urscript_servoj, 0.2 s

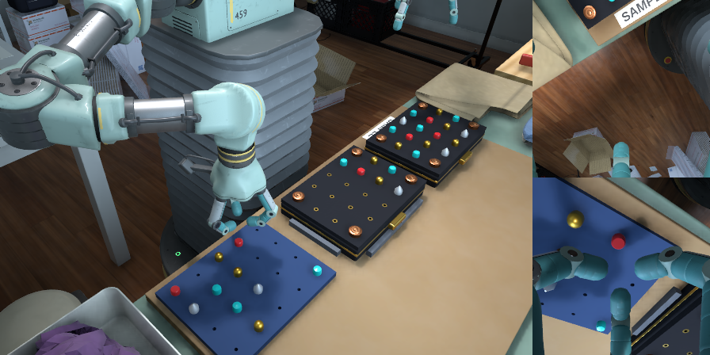R joints 68 66 -81 124 -136 104 115, 382 -317 92, 0 1 -100, -1 100 1, 25, tips 0 -21 133, 18 10 133, -18 10 132. L joints 105 65 -80 131 -116 130 -68, 342 295 305, 0 0 -100, 0 -100 0, 142, tips 0 82 147, 71 -41 147, -71 -41 147. Torso joints 333. Base. Camera 796 -679 661, -53 55 -64, 72 70 1
servoj([1.1919, 1.1439, -1.4097, 2.1579, -2.3656, 1.8082, 2.0019]) # right
rq_move(210) # right
set_thumb([0.000, -0.021, 0.133]) # right
set_index([0.018, 0.010, 0.133]) # right
set_middle([-0.018, 0.010, 0.132]) # right
servoj([1.8279, 1.1319, -1.3964, 2.2779, -2.0325, 2.2619, -1.1892]) # left
rq_move(0) # left
set_thumb([0.000, 0.082, 0.147]) # left
set_index([0.071, -0.041, 0.147]) # left
set_middle([-0.071, -0.041, 0.147]) # left
set_torso([0.333])
set_base([0.000, 0.000, 0.0000])

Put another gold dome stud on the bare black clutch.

servoj([1.1544, 1.2286, -1.4066, 2.0986, -2.3361, 1.7314, 1.9017]) # right
rq_move(211) # right
set_middle([-0.017, 0.009, 0.132]) # right
servoj([1.8278, 1.1312, -1.3972, 2.2771, -2.0334, 2.2622, -1.1898]) # left
